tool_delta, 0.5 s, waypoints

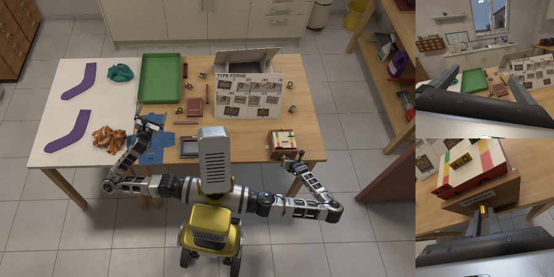R 443 1607 851, -19 67 72, 97 25 2, 17. L -268 1204 903, 18 7 98, 92 33 -20, 110. Base. Camera 1651, 0 85 53, 100 0 0

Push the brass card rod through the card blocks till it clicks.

R507500507501499501483 L500500500 B500500500
